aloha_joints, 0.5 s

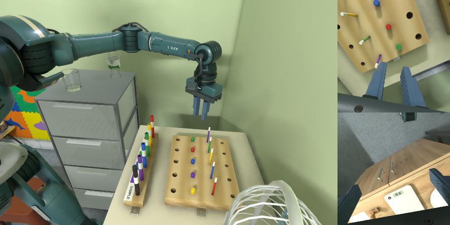R joints -7 118 34 124 128 -94 45, 306 -295 312, 0 0 -100, 0 100 0, 110. L joints 86 71 -86 87 -91 90 -97, 463 450 120, 0 -1 -100, -92 40 0, 24. Torso joints 393. Base. Camera 568 -106 483, -31 78 -54, 93 38 2
[1.507, 1.238, -1.507, 1.518, -1.583, 1.575, -1.700, 0.22, -0.117, 2.067, 0.594, 2.161, 2.229, -1.633, 0.794, 1.00, 0.393, 0.000, 0.000, 0.000]

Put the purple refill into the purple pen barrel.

[1.475, 1.112, -1.540, 1.309, -1.596, 1.505, -1.783, 0.22, -0.117, 2.068, 0.595, 2.158, 2.231, -1.635, 0.792, 1.00, 0.393, 0.000, 0.000, 0.000]
